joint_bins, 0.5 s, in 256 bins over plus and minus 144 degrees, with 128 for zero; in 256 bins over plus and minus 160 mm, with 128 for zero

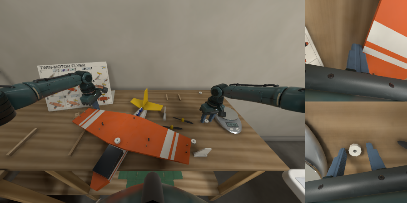R joints 95 43 -120 73 102 -67 15, 543 -324 18, 0 0 -100, -20 98 0, 42. L joints 90 39 -102 58 97 -79 99, 591 338 65, 1 0 -100, -99 15 -1, 0. Torso joints 374. Base. Head 0 38. Camera 116 0 494, 79 0 -62, 0 -100 0

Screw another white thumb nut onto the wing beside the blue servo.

128 128 128 128 128 128 128 41 128 128 128 128 128 128 128 1 128 128 128 128 128 128
